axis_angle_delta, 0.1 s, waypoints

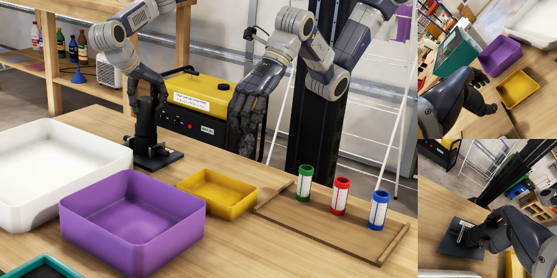R 507 -280 945, 0 0 -100, -95 30 0, 41, tips 14 20 124, 21 76 125, 4 77 125, -12 71 122, -27 72 110. L 576 60 1009, 0 0 -100, -97 23 0, 56, tips 15 -11 124, 21 -82 126, 4 -82 125, -12 -83 122, -28 -85 109. Base. Camera 1532 510 1429, -79 -45 -41, -51 86 5

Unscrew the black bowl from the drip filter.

right position: -0.1 0.0 0.0; rotation: 0.03 0.03 -1.00 2.0; gripper: 2.7; thumb: 0.0 1.1 -0.2; index: 0.0 -0.6 -0.1; middle: 0.0 -0.4 -0.1; ring: 0.0 0.1 0.0; little: 0.0 0.0 0.0
left position: 0.0 0.0 0.0; gripper: 5.6; thumb: 0.0 0.0 0.0; index: 0.0 0.0 0.0; middle: 0.0 0.0 0.0; ring: 0.0 0.0 0.0; little: 0.0 0.0 0.0
base: 0.0 0.0 0.0
